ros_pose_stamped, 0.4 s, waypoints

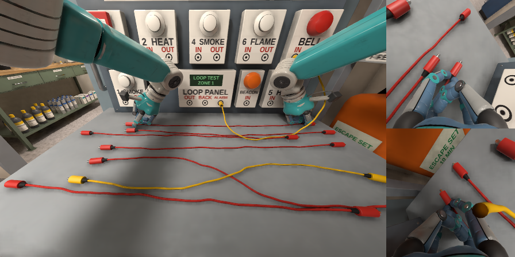R 580 -409 15, 3 -64 -77, 4 77 -64, 0, tips 0 24 80, 8 0 125, 0 -5 96, -8 0 125. L 578 209 13, 1 63 -78, 0 78 63, 0, tips 0 -24 79, 8 0 124, 0 5 96, -8 0 124. Base. Head 0 32. Camera 166 0 245, 85 0 -53, 0 -100 0
right_pose: {position: {x: 0.5800, y: -0.4090, z: 0.0151}, orientation: {x: 0.015, y: 0.941, z: -0.338, w: 0.023}}
right_gripper: {position: 0.0000}
right_thumb: {thumb_x: 0.0000, thumb_y: 0.0237, thumb_z: 0.0797}
right_index: {index_x: 0.0080, index_y: 0.0000, index_z: 0.1247}
right_middle: {middle_x: 0.0000, middle_y: -0.0052, middle_z: 0.0965}
right_ring: {ring_x: -0.0080, ring_y: 0.0000, ring_z: 0.1247}
left_pose: {position: {x: 0.5777, y: 0.2086, z: 0.0133}, orientation: {x: 0.002, y: 0.942, z: 0.335, w: 0.002}}
left_gripper: {position: 0.0000}
left_thumb: {thumb_x: 0.0000, thumb_y: -0.0237, thumb_z: 0.0794}
left_index: {index_x: 0.0079, index_y: 0.0000, index_z: 0.1242}
left_middle: {middle_x: 0.0000, middle_y: 0.0054, middle_z: 0.0956}
left_ring: {ring_x: -0.0081, ring_y: 0.0000, ring_z: 0.1242}
base: {forward: 0.0000, left: 0.0000, turn_left: 0.000}
head: {pan: 0.000, tilt: 0.556}

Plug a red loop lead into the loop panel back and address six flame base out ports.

right_pose: {position: {x: 0.5785, y: -0.4094, z: 0.0157}, orientation: {x: 0.015, y: 0.941, z: -0.338, w: 0.023}}
right_thumb: {thumb_x: 0.0000, thumb_y: 0.0227, thumb_z: 0.0836}
right_index: {index_x: 0.0002, index_y: 0.0000, index_z: 0.1203}
right_middle: {middle_x: 0.0000, middle_y: -0.0113, middle_z: 0.0866}
right_ring: {ring_x: 0.0000, ring_y: 0.0000, ring_z: 0.1207}
left_pose: {position: {x: 0.5763, y: 0.2085, z: 0.0151}, orientation: {x: 0.002, y: 0.942, z: 0.335, w: 0.002}}
left_thumb: {thumb_x: 0.0000, thumb_y: -0.0228, thumb_z: 0.0836}
left_index: {index_x: -0.0025, index_y: 0.0000, index_z: 0.1185}
left_middle: {middle_x: 0.0000, middle_y: 0.0118, middle_z: 0.0860}
left_ring: {ring_x: 0.0028, ring_y: 0.0000, ring_z: 0.1185}
base: {forward: -0.0002, left: 0.0000, turn_left: 0.001}
